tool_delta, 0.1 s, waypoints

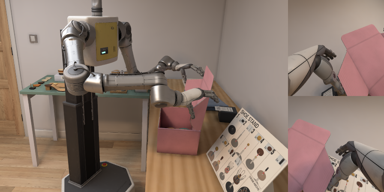R 269 393 1008, 59 73 33, 75 -66 12, 104, tips 9 -9 133, 25 112 135, 7 113 136, -11 113 131. L 320 393 1468, 49 73 -47, -70 66 29, 104, tips 9 10 133, 25 -112 135, 7 -113 135, -11 -114 131. Base. Camera 693, 1 33 95, 100 -2 0

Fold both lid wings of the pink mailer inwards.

R512497503504509502499t501504501i500500501m499499499r500501500 L512503502496508497500t501498501i500501500m500500500r500501500 B500500499
